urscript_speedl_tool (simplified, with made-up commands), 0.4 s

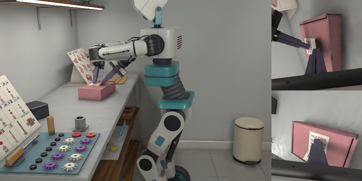R -299 421 1872, -16 83 -54, 24 56 79, 0. L -224 410 1841, -71 66 22, 63 75 -20, 0. Base. Camera 512, -1 25 97, 100 3 0

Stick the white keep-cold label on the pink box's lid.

right: speedl(in_tool([-0.074, -0.012, -0.017, 0.00, 0.00, 0.00]), a=5)
right: rq_move(255)
left: speedl(in_tool([0.000, 0.000, 0.000, 0.00, 0.00, 0.00]), a=5)
left: rq_move(255)
set_base([0.000, 0.000, 0.000])
